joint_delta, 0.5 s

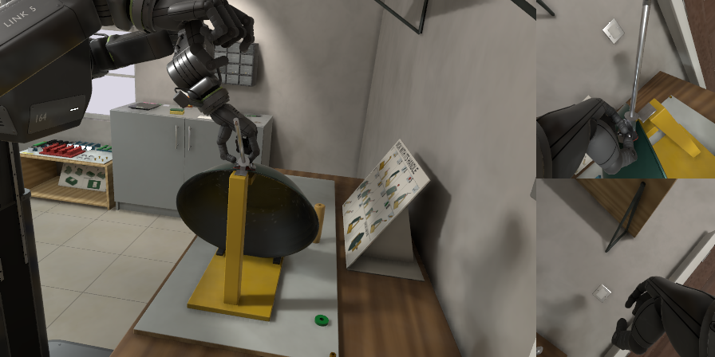R joints 73 59 -42 114 40 -69 45, 601 -283 508, 64 0 -77, 77 0 64, 10, tips 14 23 90, 14 56 92, 5 36 62, -9 34 55, -18 33 50. L joints 108 0 -108 80 70 -70 87, 574 -100 301, 4 0 -100, -100 -1 -4, 2, tips 14 -28 91, 15 -48 92, 6 -37 57, -8 -35 50, -18 -34 45. Torso joints 786. Base. Camera 728 -833 538, -12 94 -33, 98 15 8

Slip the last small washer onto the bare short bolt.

Rt500500500i500500500m500500499r500500500l500500499 L500500500500500500500503t500503500i500497500m500500500l500500500
